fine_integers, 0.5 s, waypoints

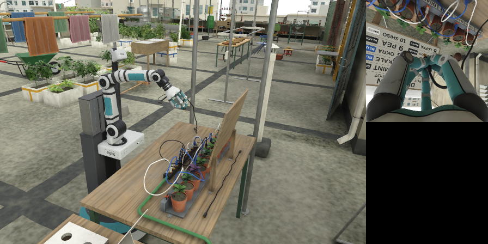R 576 41 379, 65 13 -75, 31 85 43, 8, tips 0 -7 139, 10 -3 144, 10 9 143, -11 9 143, -10 -3 144. Base. Camera 1235 -1435 983, -37 84 -40, 91 42 3
57634,4052,37876,5950,23826,4056,753,0,-699,13911,972,-262,14447,1042,909,14266,-1119,920,14256,-1014,-294,14448,0,0,0

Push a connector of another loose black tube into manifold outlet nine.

57004,-7983,29917,13076,21620,4646,3023,0,1498,11981,-3325,1099,9506,-1699,-2288,10038,1632,-2230,10209,3280,1071,9518,37,23,0
